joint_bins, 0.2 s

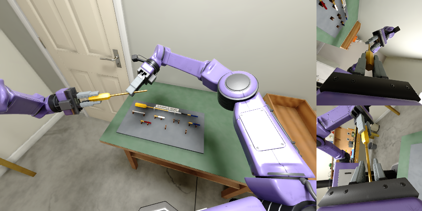R joints 106 14 64 49 144 115 -73, 537 10 299, -56 73 -39, 57 0 -82, 26. L joints 134 0 -16 93 140 -135 -156, 533 143 296, 0 -100 0, 38 0 92, 22. Torso joints 773. Base. Head -12 47. Camera 129 -16 638, 67 -14 -73, -21 -98 0

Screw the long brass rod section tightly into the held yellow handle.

123 166 154 177 128 68 145 71 131 136 136 129 109 143 210 1 128 128 128 128 128 128
